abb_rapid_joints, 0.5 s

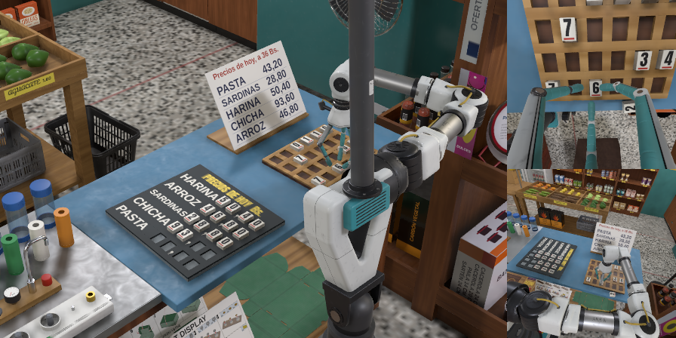R joints 85 85 -73 109 -90 95 -38, 431 -415 52, 0 0 -100, -48 -88 0, 37, tips 0 -25 199, 22 13 199, -22 12 200. Torso joints 255. Base. Camera -830 1106 1383, 60 -56 -57, -67 -74 1
MoveAbsJ [85.0,85.4,-73.5,109.3,-89.6,94.7,-37.5], vmax, fine, tool0;
g_MoveTo 37.4;
Set_thumb [0.0,-25.1,199.4];
Set_index [21.8,12.9,199.5];
Set_middle [-21.6,12.5,199.5];
Set_torso [255.1];
Set_base [0.0,0.0,0.0];

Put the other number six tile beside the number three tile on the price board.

MoveAbsJ [84.1,86.6,-73.8,108.9,-90.1,93.2,-40.7], vmax, fine, tool0;
g_MoveTo 38.3;
Set_thumb [0.0,-26.2,199.4];
Set_index [22.7,13.4,199.5];
Set_middle [-22.5,13.0,199.5];
Set_base [0.0,-0.1,0.0];
